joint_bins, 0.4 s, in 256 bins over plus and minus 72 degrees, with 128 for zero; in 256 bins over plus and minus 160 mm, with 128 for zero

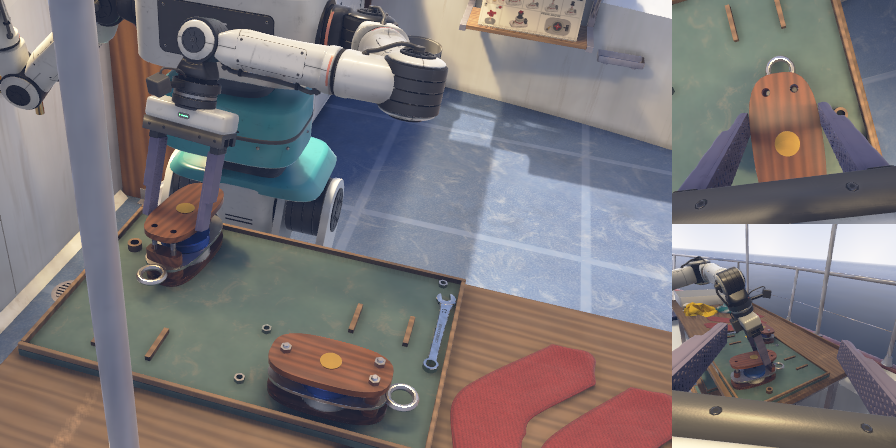R joints -4 40 80 138 -45 89 -5, 252 -279 332, 60 80 -7, 79 -60 -7, 128. L joints 102 26 -88 120 -98 90 87, 419 49 108, 36 -4 -93, -12 -99 -1, 79. Torso joints 296. Base. Camera 1278 471 770, -80 -17 -58, -26 96 8

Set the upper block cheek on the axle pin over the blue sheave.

128 128 128 128 128 128 128 255 126 127 126 129 125 127 129 137 128 128 128 128
